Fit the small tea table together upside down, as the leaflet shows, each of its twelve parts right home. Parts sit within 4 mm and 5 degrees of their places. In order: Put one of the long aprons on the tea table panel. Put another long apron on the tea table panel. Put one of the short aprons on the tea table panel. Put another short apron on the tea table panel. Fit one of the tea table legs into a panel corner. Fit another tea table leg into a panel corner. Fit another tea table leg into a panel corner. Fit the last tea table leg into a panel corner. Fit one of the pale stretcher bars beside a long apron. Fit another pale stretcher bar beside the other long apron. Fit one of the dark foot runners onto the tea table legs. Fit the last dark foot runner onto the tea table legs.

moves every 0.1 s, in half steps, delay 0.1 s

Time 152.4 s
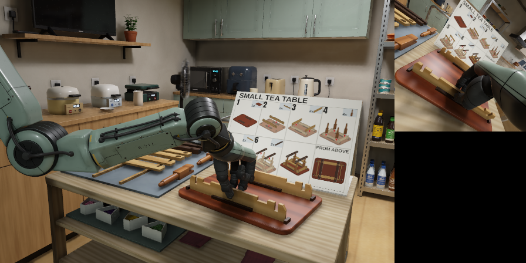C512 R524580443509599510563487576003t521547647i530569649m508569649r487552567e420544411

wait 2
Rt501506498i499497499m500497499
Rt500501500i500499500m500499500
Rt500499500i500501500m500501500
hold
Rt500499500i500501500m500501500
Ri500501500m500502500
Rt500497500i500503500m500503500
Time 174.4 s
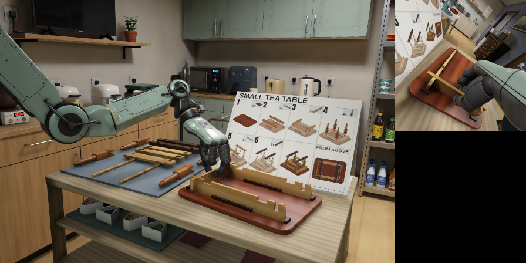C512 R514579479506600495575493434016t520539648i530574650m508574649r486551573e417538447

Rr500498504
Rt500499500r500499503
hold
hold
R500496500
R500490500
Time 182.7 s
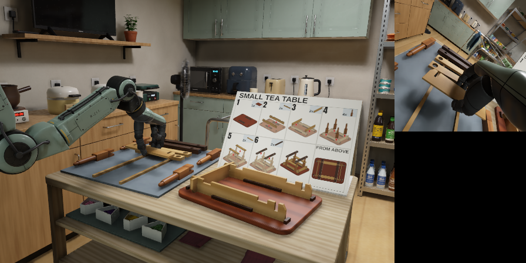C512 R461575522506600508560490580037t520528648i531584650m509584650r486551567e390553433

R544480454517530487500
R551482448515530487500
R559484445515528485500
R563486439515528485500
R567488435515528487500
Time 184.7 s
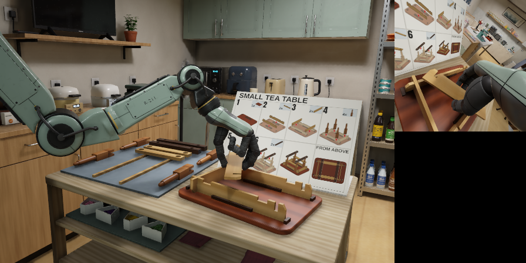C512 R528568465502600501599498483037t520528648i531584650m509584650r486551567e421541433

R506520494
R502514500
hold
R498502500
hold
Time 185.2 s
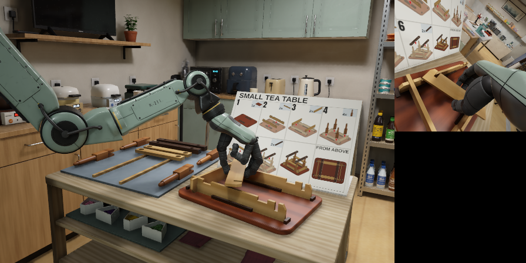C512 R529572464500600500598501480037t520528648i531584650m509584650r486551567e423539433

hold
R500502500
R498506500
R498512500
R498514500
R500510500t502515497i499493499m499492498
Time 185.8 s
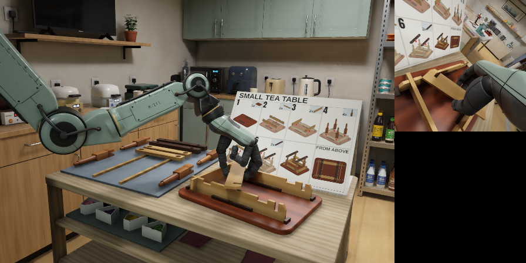C512 R529574464500600500598501480037t520528648i531584650m509584650r486551567e422540433

R500508500t502511498i499495499m499494498
Rt500504500i500498500m500498500
Rt499500500i501500500m501500500
Rt499500500i500501500m501501500
Rt499500500m500501500
Rt500499500i500501500m500501500
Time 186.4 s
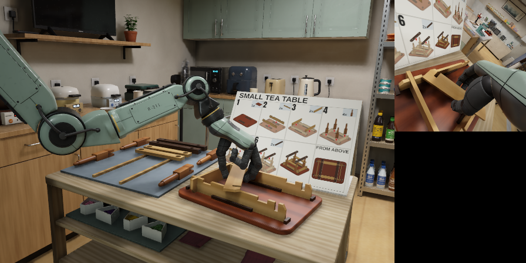C512 R529576464500600500598500480041t520526649i531586650m509585650r486551567e422540433

Rt500497500i500503500m500503500
hold
Rm500503500r500499502
Rr500498506
Rm499501500r500499507
R498500502496502492500r500499507
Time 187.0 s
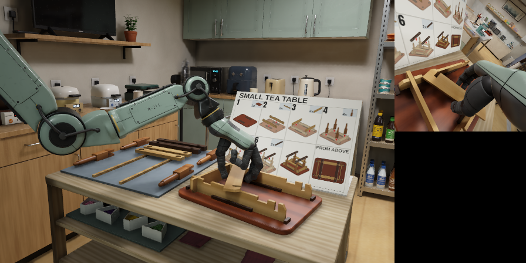C512 R529576464500600500598500480047t519523649i531588650m509589650r486550571e422540433

R496502504495502484500r500499506
R494502504495500482500i500501500r500499505
R494504502495500482500
R494504502495502474500
R492506502494502468500
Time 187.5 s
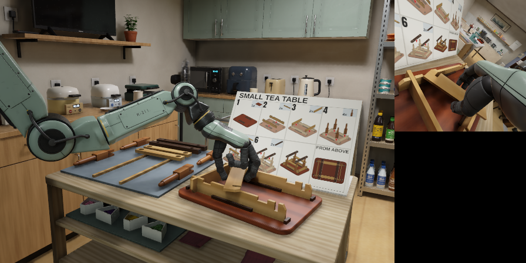C512 R529576464515599496597484479047t520523649i531589650m508589650r487548579e416544432

R492504502492500466500
R494502502490500463500t500502500i500498500m500498500
R494502502492500464500t500504500m500498499
R496502500492500464500t500507499i500497500m500496499r500500498
R498502500492500464500t500502500m500497500r500500501
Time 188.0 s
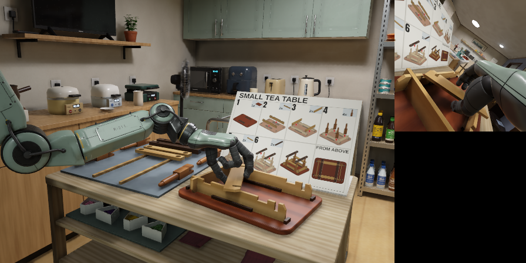C512 R528576464550586489584449481041t520527649i531587650m508587649r486548579e400551428

R498500500492500466500t500501500m500499500r500500501
R498498502493500470500t500505499i500497499m500498499r500500499
R500496502495500476500t500502500i500497500m500497500r501500500
R500492500497500486500t500503500i500496500m500496500r500500501
R500488500t500502501i500497501m500497501r500500501
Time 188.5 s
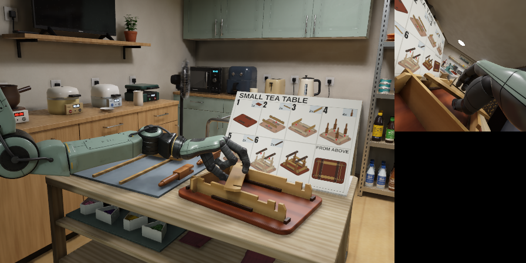C512 R529575464569571485569430484034t520530648i531584650m508583649r487548579e395553427

R502488500t500503500i500496500m500496500
R502490500t500504500i500495500m500496500
R502492500t500504500i500494500m500495500
R502494500t500504500i500495500m500496500
R500496498t500504500i500495500m500495500
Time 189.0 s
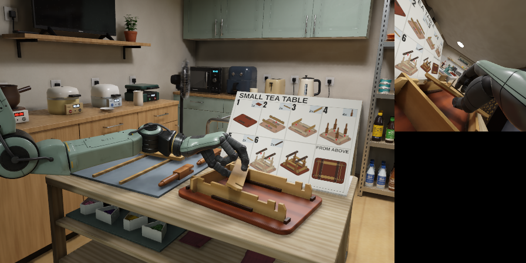C512 R529572464569570484569429484023t520535649i531576650m508576650r487548580e395553427

R500496498t500504500
Rt500501500i500499500m500499500
Rt500506498i500496499m500498499r500500498
Rt500510497i499494498m500496498r500500496
Rt501513496i499493498m500494498
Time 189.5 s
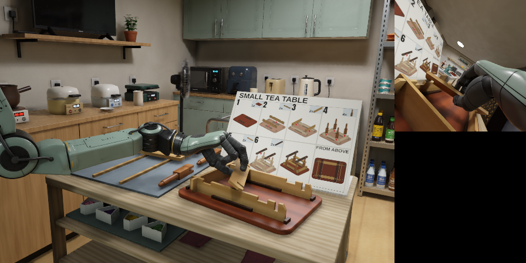C512 R529572464569571484569429484012t520541648i531571650m508572649r487548579e395553427

Rt501510497m500495498r500500496
Ri499495499r500500497
Rt501508498m500496499r500500497
R500498500i499494498r500501497
R500496500t501509498r500501497
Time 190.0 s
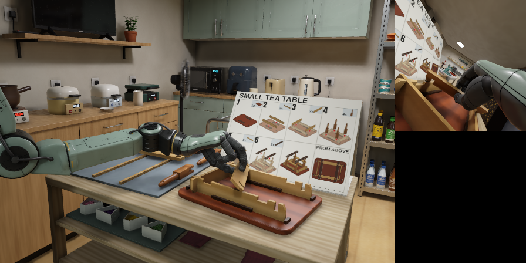C512 R529571464569570484569429484004t520545647i530568649m508569648r487549573e395553427

R500488500i499494498m499495498r500501497
R500480500t501510497i499494498r500501497
R500478500i499493498
R498482500
R500488500m500495498r499502499
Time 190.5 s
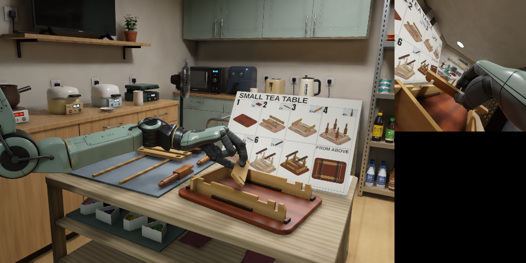C512 R529567464569571485569429484004t520545647i530568649m508568648r487550569e395553427

hold
R500500500
hold
hold
R504494498502502504500
R508488494504504508500
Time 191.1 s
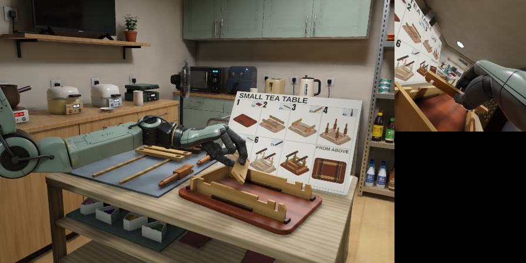C512 R530566464568572484570430483003t520545647i530568649m508568649r486552568e396552427

R519480487507510514500
R529476479511514521500
R539472474513516525500
R548476466515518527500
R558480459515520529500
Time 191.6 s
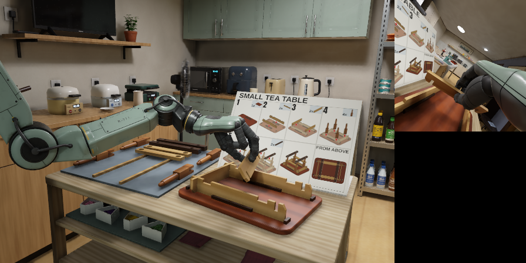C512 R537561459553583484578445470003t520545647i530568649m508568649r486552568e405549431

R564484453515520529500
R564490451515518527500
R562498453515518527500
R558504457515518529500
R550508462515518527500
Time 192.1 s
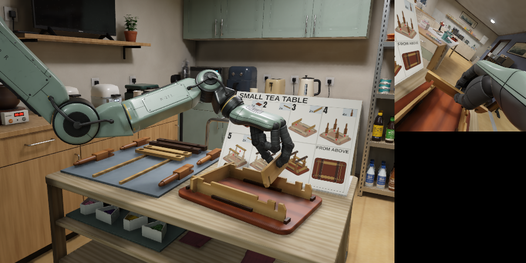C512 R553560446526596490582473449003t520545647i530568649m508568649r486552568e430534434

R540516470513516525500
R529522477511514521500
R519522487507510512500
R508522494506506506500
R502516498
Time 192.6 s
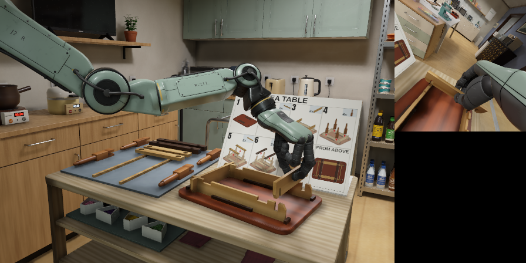C512 R561566441506600498578494437003t520545647i530568649m508568649r486552568e448516434

R500508498500502500500
R498504500
hold
R500500500
hold
hold
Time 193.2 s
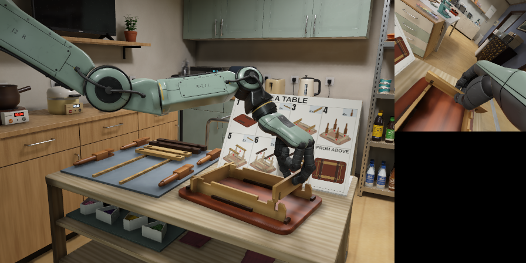C512 R561568440505600498577495436003t520545647i530568649m508568649r486552568e449515434

R500502500
R500508500500500502500
R500516500
R500524500
R500526500
R498522500
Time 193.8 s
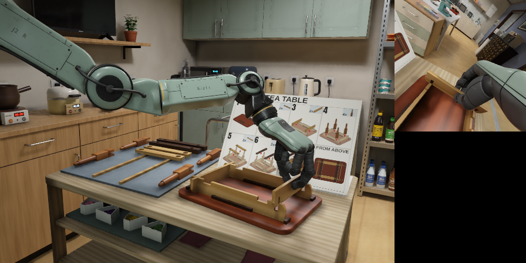C512 R561573440504600498577496436003t520545647i530568649m508568649r486552568e450514434

R500518500
R498520500
R500520500
R500520500
R500512500
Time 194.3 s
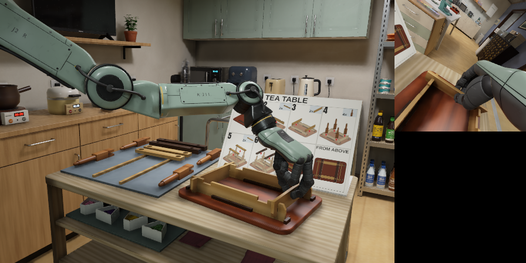C512 R561578440504600498577495436003t520545647i530568649m508568649r486552568e450514434

R500508500
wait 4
Rt501508497i499495498m500496498
Rt500503499i500498499m500499499
Rt500499500i500501500m500501500
hold
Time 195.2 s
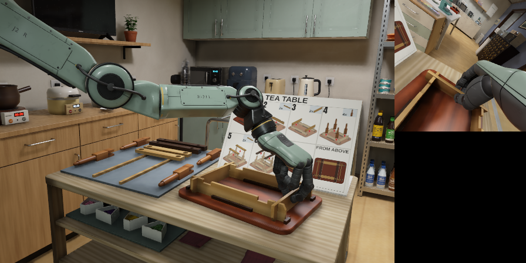C512 R561580440504600498577495436005t520545647i530568649m508569649r486552568e451513434

Rt500499500i500501500m500501500
Rt500499500i500501500m500501500
Rt500497500i500503500m500503500
hold
Rt500497500i500504500m500503500r500499503
Rt500497501m500502501r500499506
Rm500502501r500499506
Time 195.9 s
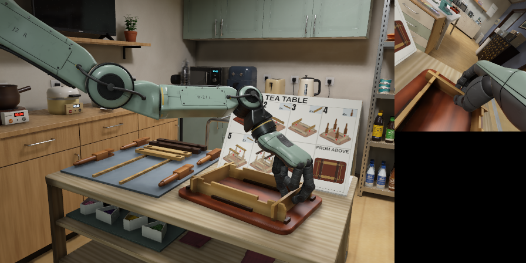C512 R561580440504600498577495436013t520541647i530572649m508573649r486552568e451513434

Rt500498501r501499506
Ri500501500m500501500r501498505
Rt500499500r500498504
Rr500499503
hold
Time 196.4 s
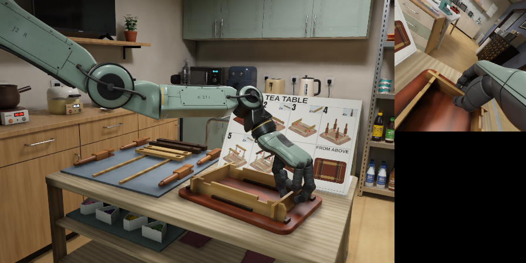C512 R561580440504600498577495436018t519538649i530575649m508575650r487549578e451513434

hold
R500498500
R498492500
R498486502
R494474504502498498500
R490462508504498494500t500497500i500503500m500503500
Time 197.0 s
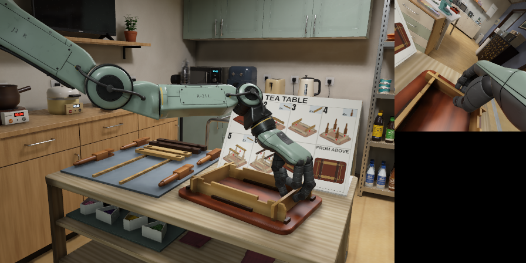C512 R561578441505600498577495436019t519537648i530575650m508575650r487549579e450514434

R477466513507498488500t500494500i500506500m500506500
R469472519509496486500t500493500i500507500m500507500
R463478520511496485500
R457482528513496483500
R446490535513494481500
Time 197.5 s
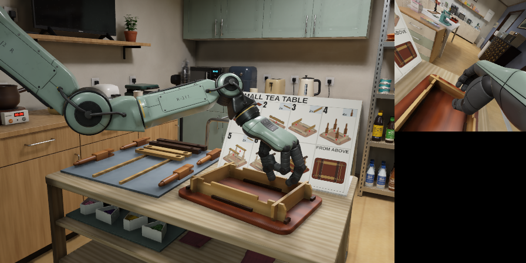C512 R554569445517598507578491438033t519530648i530582649m508582650r487549579e438528432

R438490539513494479500
R424492548515494477500
R411496558515494477500
R405500561515494477500
R405500563515494477500
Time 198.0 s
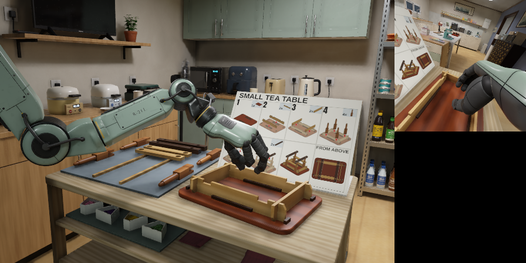C512 R531566460538590523578481441034t519530648i530583650m508582650r487549579e408548428

R407502564515494479500
R407506564515494481500
R409508564515492485500
R411510564512492493500
R415512562512490507500
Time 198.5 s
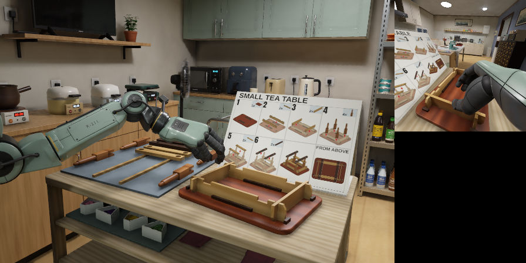C512 R508567476550579535578476442034t519530648i530583650m508582650r487549579e388555423

R421516558511486519500
R431520553509484524500
R444526543507486526500
R462534530505488522500
R477534517505492514500
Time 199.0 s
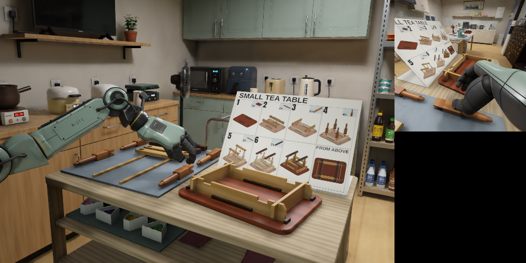C512 R489572489531583546587495450034t519530648i530583650m508582650r487549579e381556421

R490526508502496508500
R498516502
R500508500
hold
hold
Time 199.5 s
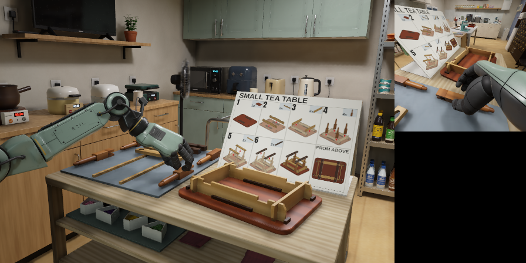C512 R486577491526584548588500453034t519530648i530583650m508582650r487549579e381556420

R500500500
R502508500
R502520500502500500500
R502528500
R500530500
R500522500
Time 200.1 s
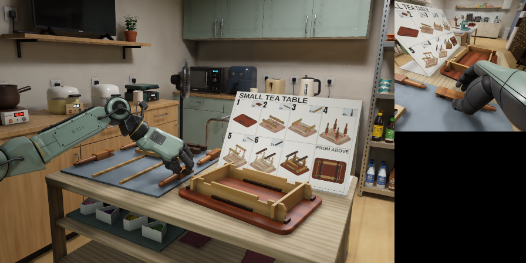C512 R487581491526584548588500453034t519530648i530583650m508582650r487549579e380556420

R500512500
R500506500
hold
hold
Rt500502500m500499500
Rt500505500i500496500m500496500
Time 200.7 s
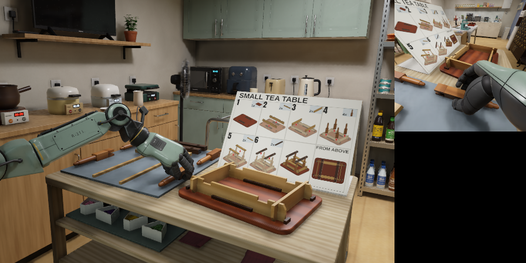C512 R487585491526584548588500453034t519530648i530583650m508582649r487549579e380556419

Ri500493500
Rt500504500i500491500m500496500
Rt500503500i500496500m500496500
R500500500t500499500i500502500m500496500
Rm500496500
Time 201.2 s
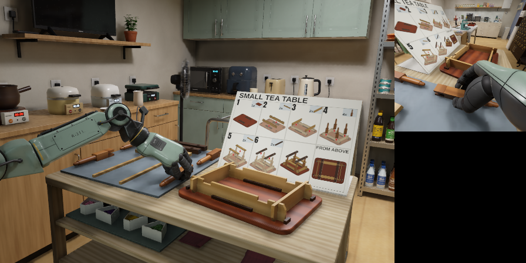C512 R487584491526584548588500453024t519534649i531576650m508577650r487549579e380556419

Rt501506499i500496499m500499499r500500499
Rt501513497i499492498m500497498r500500496
Rt502517496i499491498m499495498
R500498500t501515496r500500496
R500494500r500500497
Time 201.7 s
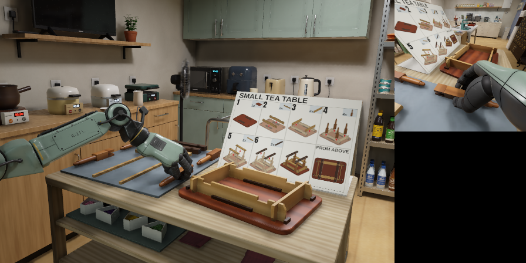C512 R487584491526584548588500453021t519536648i531576650m508576649r487549575e380556419

R500488500i499492498m500494498r500500497
R500472500t501511497i499493498m500495498r500501497
R500460500t501509498i499494499r500501497
R500460500m500496499r500501497
R500468500r500501497
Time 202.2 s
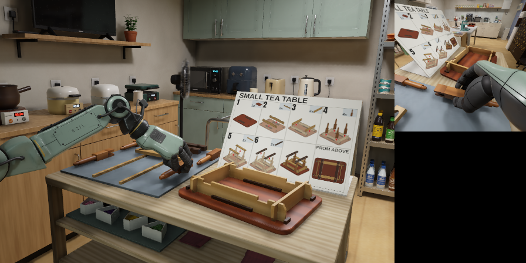C512 R487578491526584548588500452022t519535648i530576650m508576649r487550571e381556420

R500482500
Rm500496498r500501498
hold
hold
R502498500498498498500
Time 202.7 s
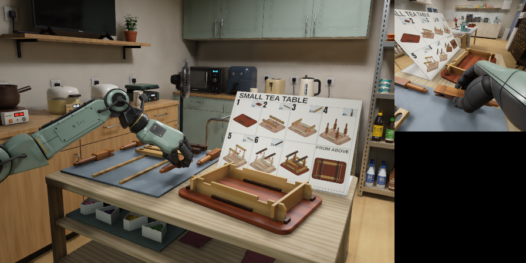C512 R487575491526584548588500453022t519535649i530575650m508576649r487551567e382556421

R504496500496492494500
R506492500493486488500
R508488500489480481500
R508484500487476479500t502511497
R510484498487474477500t502512497i499493498m500495498
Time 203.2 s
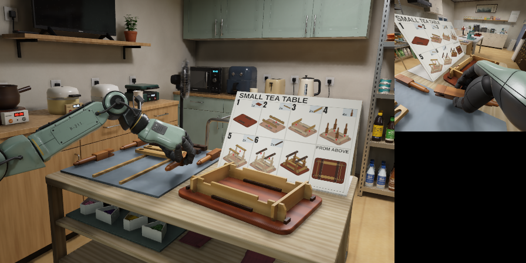C512 R489573491529584546593488465022t519535649i530575650m508576649r487551567e380556419

R510484498485472477500t502514496
R512484499485472477500i499492497m499494498
R514484499487474477500
R516486499487474477500
R516488499487474477500
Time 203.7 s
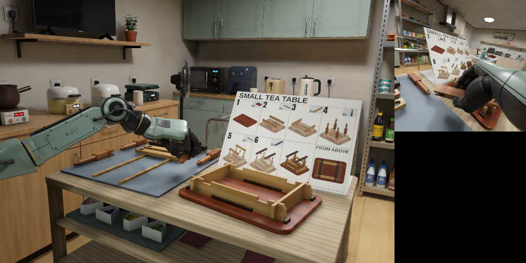C512 R493568491536583543592462496021t519536648i530575650m508576649r487551567e377557416

R518488497487474477500
R520486497485472477500
R520484497485472477500
R520486497487474477500
R520488497487474477500
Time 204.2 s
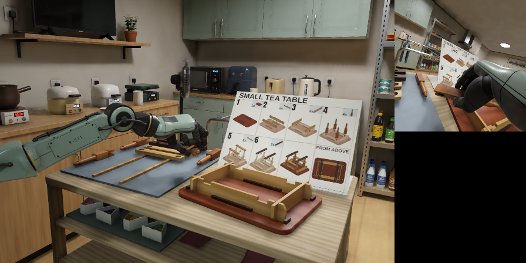C512 R498564490542581542581446522021t519536648i530575650m508576649r487551567e378557415

R522488497487474479500
R524488497487476479500
R526486497487476479500
R526486497487474479500
R528486497487472477500
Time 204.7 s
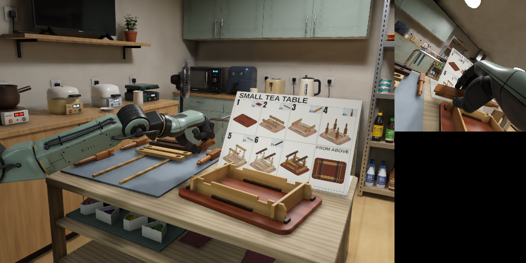C512 R505561490548577543561436547021t519536648i530575650m508576649r487551567e383556416

R528486495485472477500
R528486495485474477500
R528488497485474477500
R528490497485472477500
R528490495485472479500
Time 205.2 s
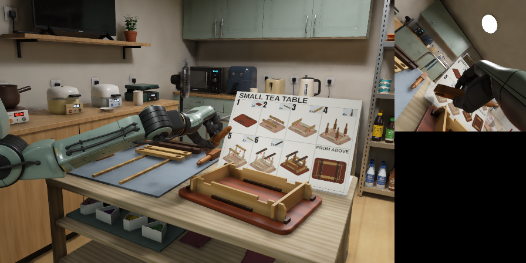C512 R513557489553571546531433568021t519536648i530575650m508576649r487551567e395554418

R528490495485472479500
R528488495485472477500
R528490495485474477500
R524492497485474479500
R522494497485472479500
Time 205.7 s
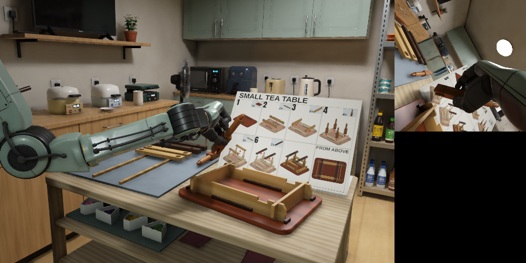C512 R521554488556566551497441580021t519536648i530575650m508576649r487551567e410549418

R522494497485472479500
R522496497485474479500
R520496495485474477500
R518498497485472477500
R518498497485472479500
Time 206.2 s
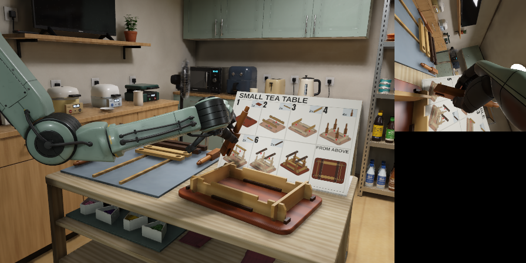C512 R527553488555560557460459582021t519536648i530575650m508576649r487551567e427539418

R518500497485474479500
R516502497485474479500
R512504497485474479500
R512504499485472479500
R512506499485474479500t501514496
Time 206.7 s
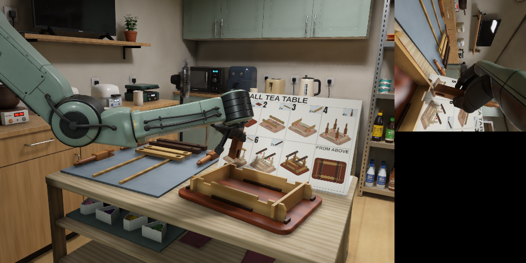C512 R531554487553557563436478573021t519536648i530575650m508576649r487551567e437531419

R512508499485478481500
R508512498489482485500
R504514498492488492500
R502516500496494496500t501511497i499493498m500496498
R500512500t500510498i500494499m500496499
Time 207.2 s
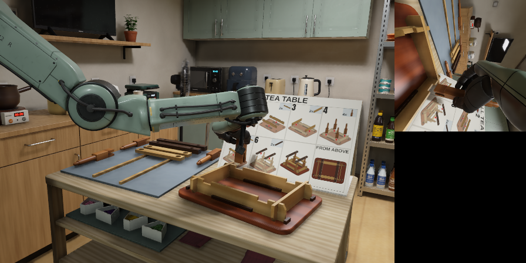C512 R533557487549556567422495562021t519536648i530575650m508576649r487551567e446522421

R500506500t500509498m500497499
hold
hold
hold
R498502500500502502500
R496504500
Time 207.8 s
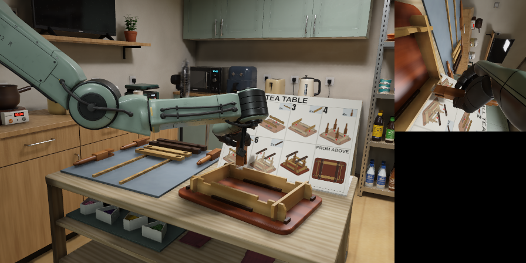C512 R533558487549556567422495562022t518535648i531575650m508577650r487551567e446522421

R494512500502502502500
R496520500502502502500
R498524500t502509498
R498524500
R500526500
